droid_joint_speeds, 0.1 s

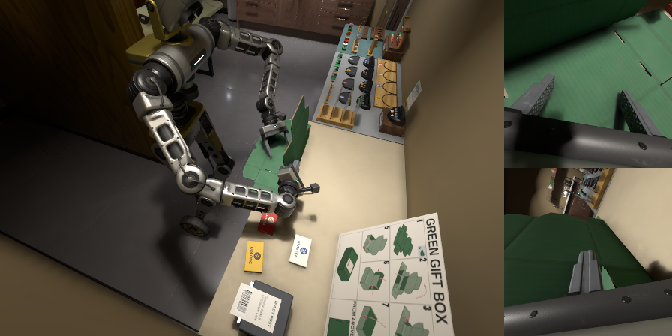R joints 47 34 -52 55 139 -75 -45, 527 -127 922, 2 99 -16, 58 -15 -80, 0. L joints 68 34 -107 109 14 -38 68, 443 1 838, 52 -53 -67, -71 -70 0, 92. Torso joints 434. Base. Camera 524 -701 1574, -18 60 -78, 95 31 2

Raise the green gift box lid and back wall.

[0.07, -0.09, 0.02, -0.14, -0.08, 0.59, -0.22, 1.00, 0.04, 0.01, 0.00, 0.03, 0.04, -0.01, -0.01, 0.17, -0.014, 0.000, 0.000, 0.00]
